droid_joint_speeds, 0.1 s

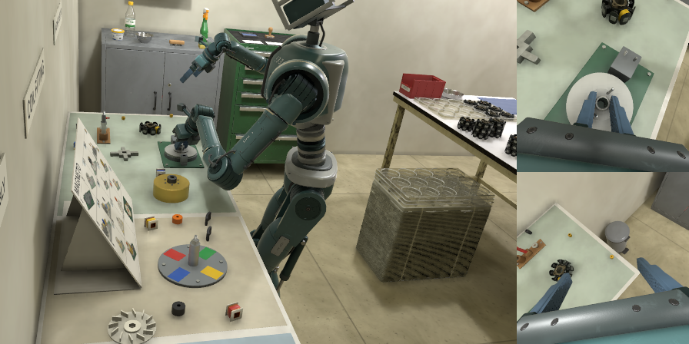R joints 22 61 -10 119 -135 87 42, 490 -395 1057, 60 -15 -79, -24 -97 0, 110. L joints 32 18 -60 108 -153 72 18, 430 -48 896, 40 -45 -80, -75 -66 0, 23. Torso joints 462. Base. Camera 69 1671 1649, 4 -90 -42, -99 -10 14

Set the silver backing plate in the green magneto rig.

[0.00, 0.00, 0.00, 0.00, 0.00, 0.00, 0.00, 0.00, -0.01, -0.02, -0.01, -0.01, -0.04, 0.02, 0.04, 0.67, 0.000, 0.000, 0.000, 0.00]
